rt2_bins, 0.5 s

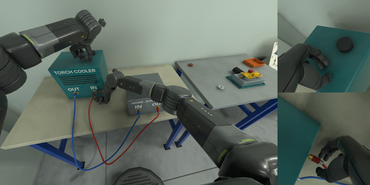R 549 188 57, 13 94 -30, -1 -30 -95, 21, tips 15 28 125, 24 65 125, 7 65 125, -10 40 66, -21 39 59. L 654 186 254, 10 1 -100, -54 -84 -6, 18, tips 16 -32 123, 24 -65 126, 6 -64 125, -10 -41 66, -21 -39 60. Base. Head -9 46. Camera 76 -13 562, 68 -10 -73, -15 -99 0

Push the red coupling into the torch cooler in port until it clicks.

0 130 129 127 128 128 128 210 128 131 128 128 126 128 128 125 128 128 128 128 128 128 128 128 128 128 128 128 128 175 127 131 129 128 128 128 128 128 128 128 128 128 128 128 128 128 128 128 128 128
